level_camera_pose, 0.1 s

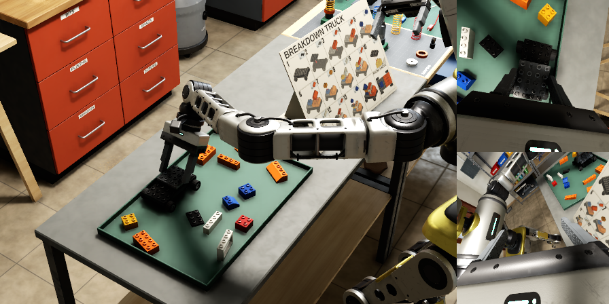R 411 819 1507, -38 48 -79, -71 40 58, 110. L -144 1090 1283, -29 87 -40, -81 0 59, 63. Base. Camera 1989, -1 62 78, 100 1 0
R603705627462548421429540558110 L464772571471587460419500559063 B500500500

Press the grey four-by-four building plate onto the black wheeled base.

L466773573471587460419500559050
